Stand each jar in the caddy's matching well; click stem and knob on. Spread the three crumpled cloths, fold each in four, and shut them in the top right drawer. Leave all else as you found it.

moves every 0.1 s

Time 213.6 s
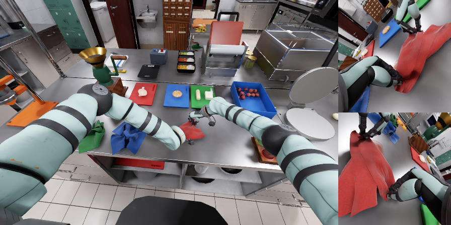C547 R535655367500600500410500543000t512531606i518541605m503544605e579583296 L503651339501600500512500401000t513466606i519458605m504457607e447562317 E506546

hold
Lt501479492m500510495
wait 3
Lt501479492
hold
Lt501478492i495510496m500511495
hold
hold
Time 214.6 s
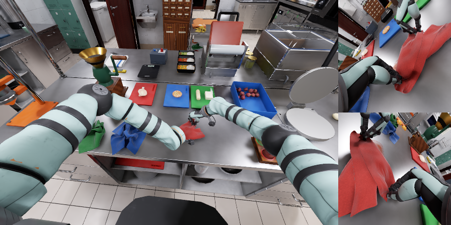C547 R535655367500600500410500543000t512531606i518541605m503544605e579583296 L503651339501600500512500401000t513465606i517459605m506457608e447562317 E506546

Li499512495
hold
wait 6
R500498498t501517494i498492497m500495498 L500497499
R500495498t502521492i498490495m501494497 L500494499
R500490499t502522492i498489495 L499490500
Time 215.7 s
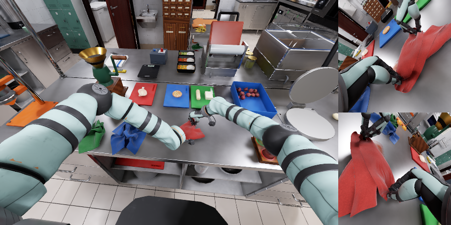C548 R535654367500600500409500542000t512532605i518541605m503542605e579582296 L503651339501600500512500401000t512465606i517460605m507458608e447561317 E506546

R501485499 L499486500
R502481498500502501500 L500483500
R503478499500504501500m500495498 L500482502500501501500
R505477500500506500500 L501482504
R505478500500508500500 L501482506499501500500
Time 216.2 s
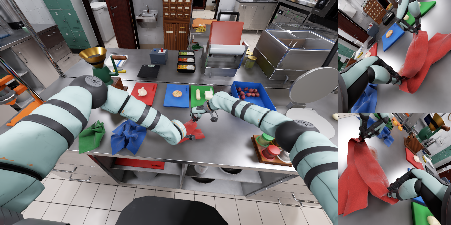C548 R536645367500600500412500548000t513534605i520541605m504543605e586577296 L503642340500600500511500401000t512465606i517460605m507458608e445556318 E506546

R506479499500508500500m500494497 L501482507
R506479500500508500500t502520492 L500483506500501500500
R505481500500507500500 L501484505
R504483500500506500500e507485500 L501485504500501500500
R503488499500504500500 L500489502
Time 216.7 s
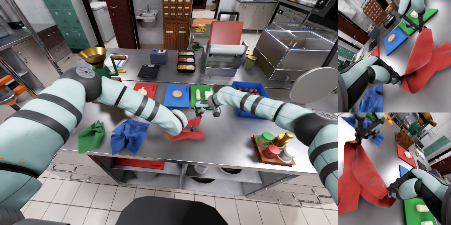C548 R539635368500600500420500560000t513535605i520541605m504542605e593568295 L504634344500600500510500400000t512465606i517460605m507458608e443550318 E506546

R501492499500502500500 L499493501
R500495499
hold
L500499499
hold
hold
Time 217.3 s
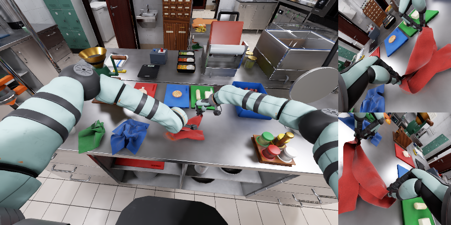C548 R540633368500600500421500561000t513535605i520541605m504542605e594566295 L504633344500600500510500400000t512465606i517460605m507458608e443549318 E506546

R501496499500502500500 L500496500501501500500
R502492499500503500500 L500492502501502500500e500494500
R504487500500505500500 L501486504500503500500e498491500
R507482500500507500500 L503480506500503500500e497489500
R509478501500509500500 L504475509500504500500e496485499
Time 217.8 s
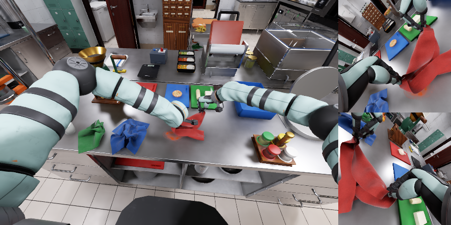C548 R543627368500600500427500568000t513535605i521541605m504542605e597561295 L506625347500600500505500400000t512465606i517461605m507458607e442544318 E506546

R510476501500510500500 L504473510500505500500
R511473502500511500500 L505471511500505499500
R511475501499511500500 L504473510500505499500
R510474502500511499500 L504472512501505500500
R510474502500511499500 L505474514501505500500
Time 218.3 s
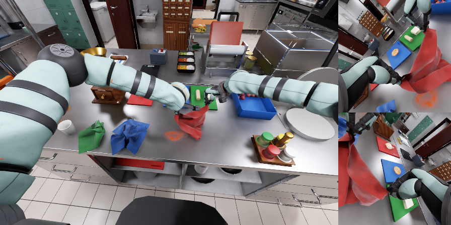C547 R549614370500600500442500582000t512537604i521541605m504541604e601551293 L509612354500600500495500400000t511465606i517461604m507458607e440537317 E506546

R511474501500511500500 L506475515500504500500
R511474500500511500500 L506475516500504500500
R511474500500511500500e503480496 L506475516500505500500
R511474500500511500500e502479496 L506476517501505500500
R511474499500511499500 L505477518501504499500
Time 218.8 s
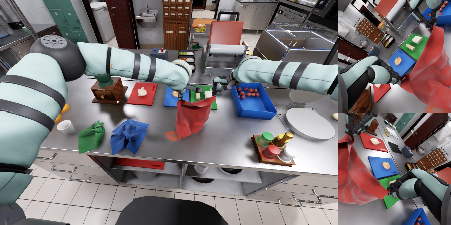C548 R555602371500600500459500591000t512537604i521541605m504541604e604539290 L512600363500600500487500401000t511466606i517461604m507458607e441533316 E506546

R511474499500511499500 L505477518500504499500
R511474500500511500500 L505477518500504500500
R510475500500511500500 L506477517501504500500
R510477499500510500500 L505479516501504500500
R508480499500508500500 L505482513501504500500
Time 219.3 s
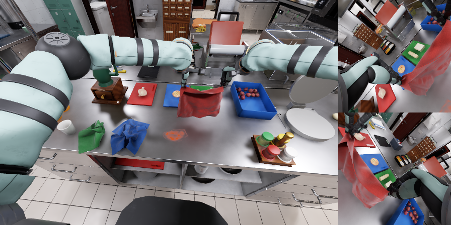C548 R562588371500600500480500598000t512538604i521541605m504541604e605531287 L516588374500600500479500402000t511466606i517461604m507458607e444532316 E506546

R505486499500506500500 L503487508
R503491499500504500500 L501491505500501500500
R501495499
R499497499
hold
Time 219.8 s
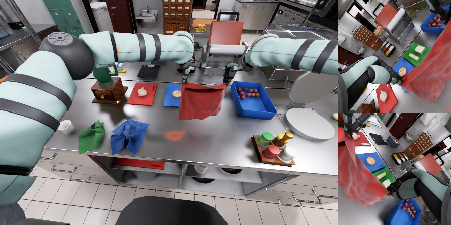C548 R563585371500600500485500599000t512538604i521541605m504541604e606528286 L517585376500600500478500403000t511466606i517461604m507458607e446532316 E506546

hold
hold
hold
L498498499
hold
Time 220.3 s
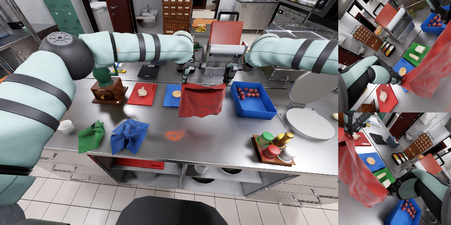C548 R563585371500600500485500599000t512538604i521541605m504541604e606528286 L516585376500600500478500403000t511466606i517461604m507458607e446532316 E506546

R498498499
hold
hold
hold
R499499498
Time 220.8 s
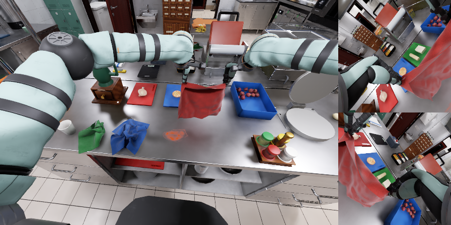C548 R563585372500600500485500599000t512538604i521541605m504541604e606528286 L516585376500600500478500403000t511466606i517461604m507458607e446532316 E506546

hold
hold
hold
hold
hold
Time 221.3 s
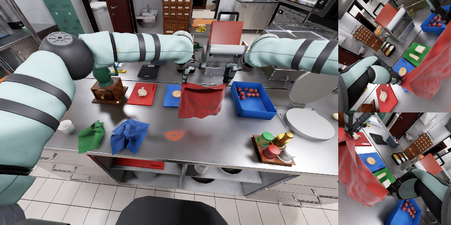C548 R563585371500600500485500599000t512538604i521541605m504541604e606528286 L516585376500600500478500403000t511466606i517461604m507458607e446532316 E506546

hold
hold
hold
hold
hold
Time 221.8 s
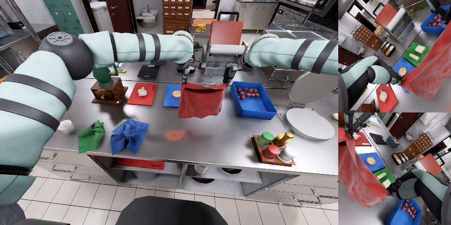C548 R563585371500600500485500599000t512538604i521541605m504541604e606528286 L516585376500600500478500403000t511466606i517461604m507458607e446532316 E506546

hold
hold
hold
hold
B500499500
B501490500
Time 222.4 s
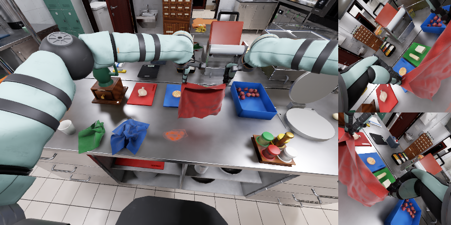C548 R563585371500600500485500599000t512538604i521541605m504541604e606528286 L516585376500600500478500403000t511466606i517461604m507458607e446532316 E506546

B503476500
L504499498 B505463501
B505458501
B504462500
B503475500
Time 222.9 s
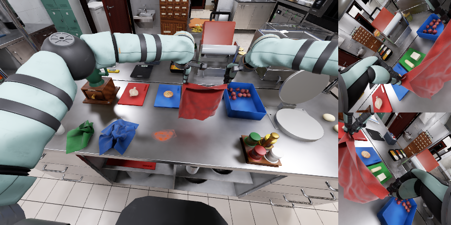C548 R563586371499600500485500599000t512538604i521541605m504541604e604529286 L516585376499600500478500403000t511466606i517461604m507458607e445532316 E506546

hold
hold
R483494499500500498500
hold
hold
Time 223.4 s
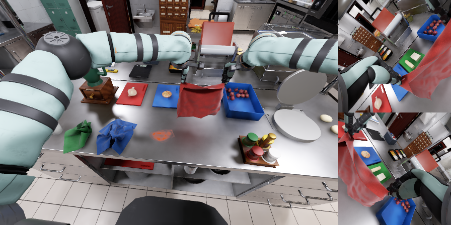C548 R563584371501600500484500599000t512538604i521541605m504541604e608528286 L516585376501600500478500403000t511466606i517461604m507458607e449532316 E506546

hold
hold
hold
hold
hold
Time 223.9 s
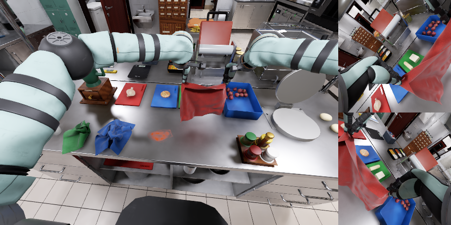C548 R562585372500600500485500599000t512538604i521541605m504541604e604528286 L516585376500600500478500403000t511466606i517461604m507458607e444532316 E506546

R497498498
hold
hold
hold
hold
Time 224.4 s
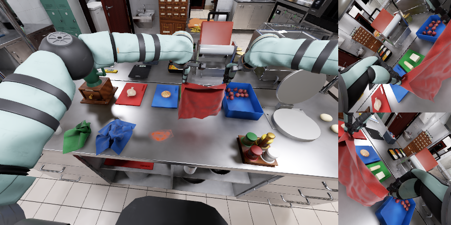C548 R563585371500600500485500599000t512538604i521541605m504541604e605528286 L516585376500600500478500403000t511466606i517461604m507458607e446532316 E506546

hold
hold
hold
R499498499
hold
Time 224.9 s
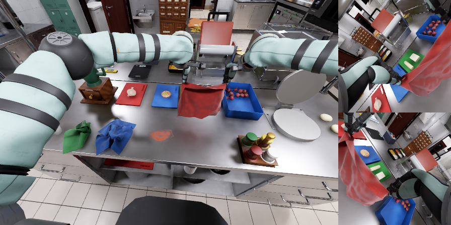C548 R563585371500600500485500599000t512538604i521541605m504541604e606528286 L516585376500600500478500403000t511466606i517461604m507458607e446532316 E506546

hold
hold
hold
hold
hold
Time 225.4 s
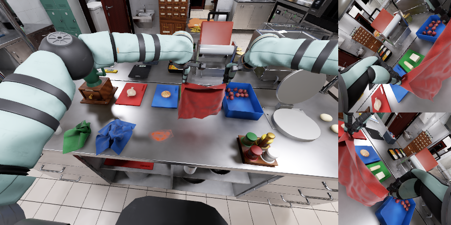C548 R563585372500600500485500599000t512538604i521541605m504541604e606528286 L516585376500600500478500403000t511466606i517461604m507458607e446532316 E506546

hold
hold
hold
hold
hold
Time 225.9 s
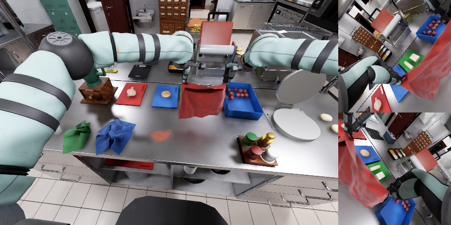C548 R563585372500600500485500599000t512538604i521541605m504541604e606528286 L516585376500600500478500403000t511466606i517461604m507458607e446532316 E506546

hold
hold
hold
hold
hold
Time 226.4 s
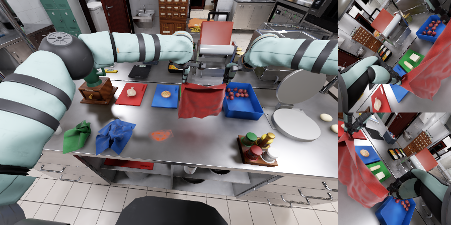C548 R563585372500600500485500599000t512538604i521541605m504541604e606528286 L516585376500600500478500403000t511466606i517461604m507458607e446532316 E506546

hold
hold
L499499499500502500500
R499498500 L499499500500504500500
R499499502 L498499502500506500500
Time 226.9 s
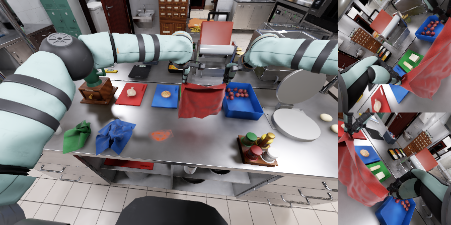C548 R563585372500600500485500599000t512538604i521541605m504541604e605529286 L516585376500600500476500403000t511466606i517461604m507458607e446532316 E506546

R499499503 L497499503500509500500
R498499504 L497499504500512499500
R498500505 L497499505500513499500
R499500505 L497499506501514500500
R499499504 L497500506501514500500
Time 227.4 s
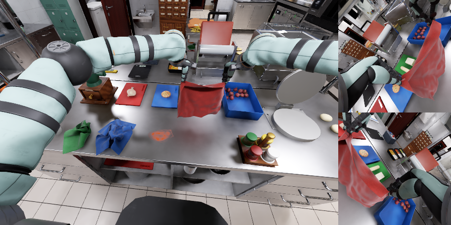C548 R563586375500600500485500599000t512538604i521541605m504541604e604530288 L516586379500600500454500411000t511466606i517462604m507458607e443537317 E506546

R499499504 L497500505500514500500
R499500504 L497500504500514500500
R499500505 L497500505500514499500
R499499505 L497500505500514499500
R499499505 L497500505501514500500
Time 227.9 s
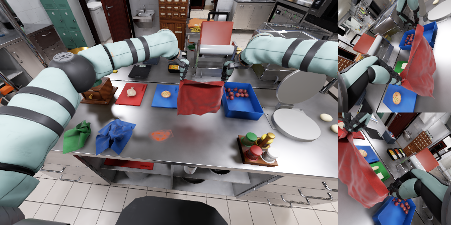C548 R563586378500600500485500599000t512538604i521541605m504541604e602531290 L515586383501600500432500426000t510466606i517462604m507458608e442543318 E506546

R499499504 L497499505501514500500
R499499504 L497499505500514500500
R499499504 L498499505500514500500
R500499505 L498500505500514500500
R499499505 L497500504501513500500i499508496
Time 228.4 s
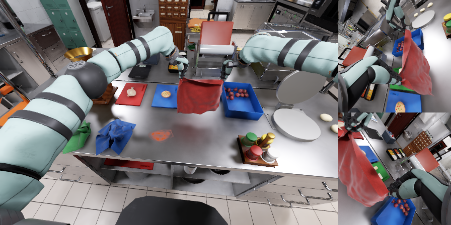C548 R563587381500600500485500599000t512538604i521541605m504541604e599533292 L514587387500600500415500447000t510466606i517462604m507457608e449547317 E506546

R499499504 L497500503501512500500
R499499503 L498499503500511500500t504476491
R499499501 L498499501500508500500
R500499500 L498499497501504500500i497506497e538493489
L498499495e526494492
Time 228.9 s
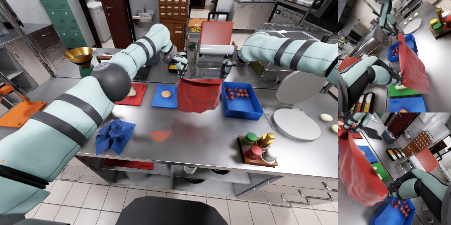C548 R563587383500600500485500599000t512538604i521541605m504541604e598534293 L513588389501600500407501462000t510466606i519465603m508457608e466546313 E506546

L497497496501500501500e509498497
hold
R498500499500500499500 Li497505498
R498496500
hold
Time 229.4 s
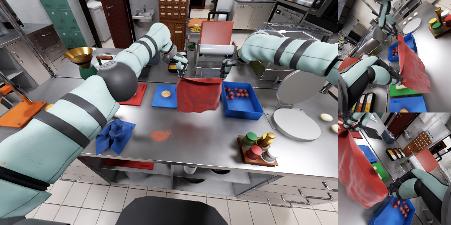C548 R563587384501600500485500599000t512538604i521541605m504541604e597534293 L513587389500600500407500462000t510466606i519464603m508456608e469545312 E506546

hold
Li498507497
R500498497
R500498497
R500498498
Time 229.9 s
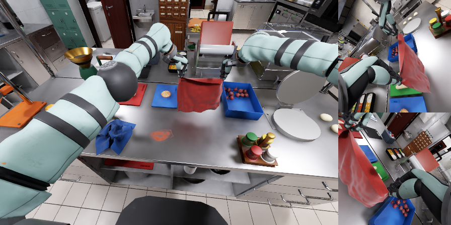C548 R563587383501600500485500599000t512538604i521541605m504541604e598534293 L513587389500600500407500462000t510465606i518463604m508456608e469545313 E506546

L498499496
hold
hold
hold
hold
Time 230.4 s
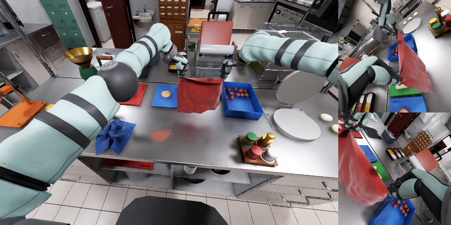C548 R563587383501600500485500599000t512538604i521541605m504541604e598534293 L513587389500600500407500462000t510465606i518463604m508456608e469545312 E506546

hold
hold
hold
hold
hold
